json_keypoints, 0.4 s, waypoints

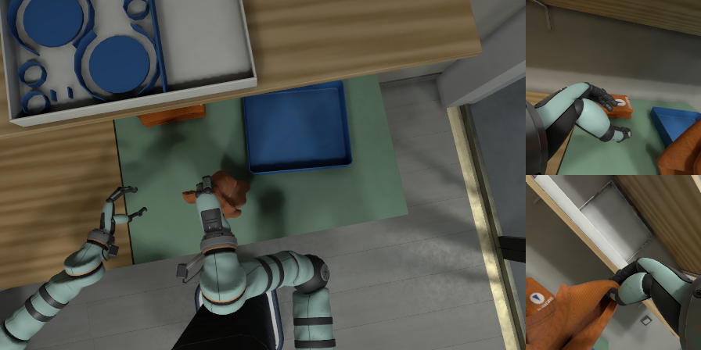R 553 -102 538, 57 0 -82, 82 0 57, 0, tips 12 38 102, 19 43 105, 6 45 105. L 574 116 311, 27 -77 -57, -95 -29 -7, 44, tips 13 -11 105, 17 -68 105, 3 -68 106. Base. Camera 479 -200 1244, 11 -2 -99, -17 -98 0
{"right": {"points": [484.6, -102.6, 636.3, 545.1, -102.4, 532.2, 561.5, -102.5, 543.6], "thumb": [11.9, 38.4, 102.4], "index": [18.8, 42.6, 104.7], "middle": [6.2, 45.0, 105.2]}, "left": {"points": [541.1, 208.1, 380.2, 543.4, 106.3, 309.1, 604.7, 125.0, 313.3], "thumb": [12.8, -10.7, 104.7], "index": [17.5, -67.5, 105.4], "middle": [3.5, -67.6, 105.7]}, "base": [0.0, 0.0, 0.000]}

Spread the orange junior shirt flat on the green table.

{"right": {"points": [485.8, -100.0, 639.0, 546.3, -99.8, 534.9, 562.7, -99.9, 546.4], "thumb": [17.1, 67.3, 84.1], "index": [15.4, 21.7, 91.6], "middle": [3.9, 33.2, 98.9]}, "left": {"points": [537.6, 221.3, 340.5, 531.3, 106.9, 292.3, 594.2, 121.1, 293.6], "thumb": [12.9, -10.5, 104.6], "index": [17.4, -67.7, 105.4], "middle": [3.5, -67.8, 105.8]}, "base": [-0.1, 0.0, 0.000]}
